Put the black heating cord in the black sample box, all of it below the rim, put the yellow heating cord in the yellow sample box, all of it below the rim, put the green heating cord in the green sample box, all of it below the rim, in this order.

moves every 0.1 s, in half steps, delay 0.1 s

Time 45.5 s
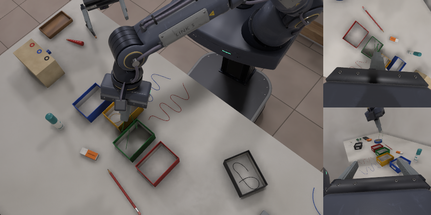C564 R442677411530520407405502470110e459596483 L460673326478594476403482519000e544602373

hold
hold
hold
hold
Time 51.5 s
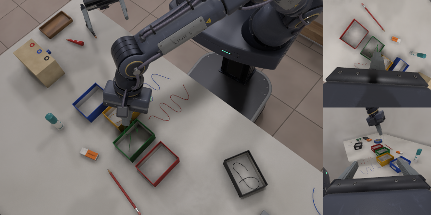C564 R442677411530520407405502470110e459596483 L460682326478595476403482518000e542604372

L503582501
L503580501
L503580501
L503574501
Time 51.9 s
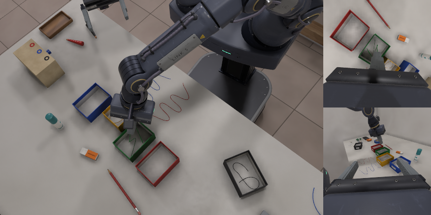C564 R442677411530520407405502470110e459596483 L460700326478595476403482519000e537608370

L503570501
L500564500e481530485
L500560500
L502550499
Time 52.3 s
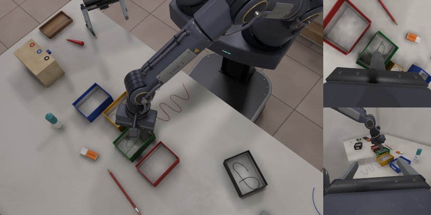C564 R442677411530520407405502470110e459596483 L459714326478595476403482519000e533614367

L503536501
L503518501
hold
hold
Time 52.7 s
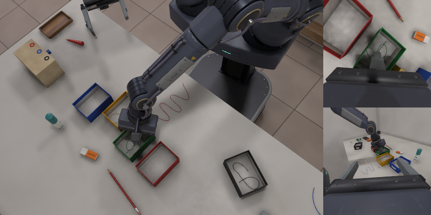C564 R442677411530520407405502470110e459596483 L459721326478594476403482519000e530618366

L503498501501500502514
hold
hold
hold
hold
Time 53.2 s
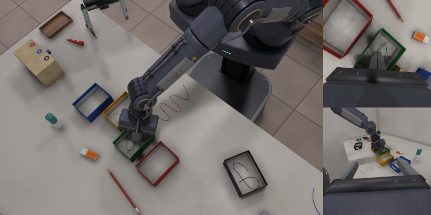C564 R442677411530520407405502470110e459596483 L459721326477594476403482518008e530618366

hold
L504494503
L510470506
L515442512
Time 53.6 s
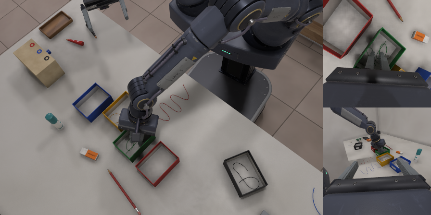C564 R442677411530520407405502470110e459596483 L460720326477594476403482518014e530618366

L516426514
L513420512500500500518
L506416504503502501500
L499406498505502502537
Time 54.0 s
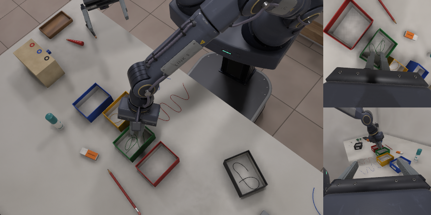C564 R442677411530520407405502470110e459596483 L462705329477594476404481519014e536610369

L493402490508502503500
L490404489508504503540
L490418489506504504529
L494442492504502503500
